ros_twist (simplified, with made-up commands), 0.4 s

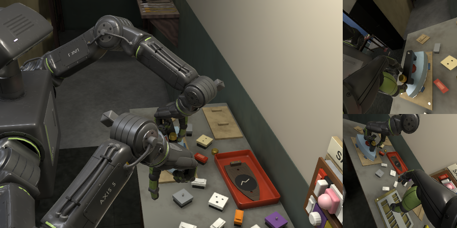R 378 -276 212, 0 0 -100, 82 57 0, 68, tips 15 5 125, 24 88 126, 6 88 126, -10 40 66, -21 39 59. L 436 17 128, 0 0 -100, 59 -81 0, 37, tips 15 -21 124, 23 -72 125, 6 -72 125, -10 -41 66, -21 -39 59. Base. Camera 271 -856 782, 15 82 -55, 99 -16 3

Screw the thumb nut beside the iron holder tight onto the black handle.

right_twist: {linear: {x: 0.000, y: 0.000, z: 0.000}, angular: {x: 0.00, y: 0.00, z: 0.00}}
right_gripper: {position: 0.068}
right_thumb: {thumb_x: 0.000, thumb_y: 0.000, thumb_z: 0.000}
right_index: {index_x: 0.000, index_y: 0.000, index_z: 0.000}
right_middle: {middle_x: 0.000, middle_y: 0.000, middle_z: 0.000}
right_ring: {ring_x: 0.000, ring_y: 0.000, ring_z: 0.000}
right_little: {little_x: 0.000, little_y: 0.000, little_z: 0.000}
left_twist: {linear: {x: 0.000, y: -0.004, z: -0.002}, angular: {x: 0.00, y: 0.00, z: -0.10}}
left_gripper: {position: 0.022}
left_thumb: {thumb_x: 0.000, thumb_y: -0.018, thumb_z: 0.000}
left_index: {index_x: 0.000, index_y: 0.023, index_z: 0.000}
left_middle: {middle_x: 0.000, middle_y: 0.022, middle_z: 0.000}
left_ring: {ring_x: 0.000, ring_y: 0.000, ring_z: 0.000}
left_little: {little_x: 0.000, little_y: 0.000, little_z: 0.000}
cmd_vel: {linear: {x: 0.000, y: 0.000}, angular: {z: 0.000}}
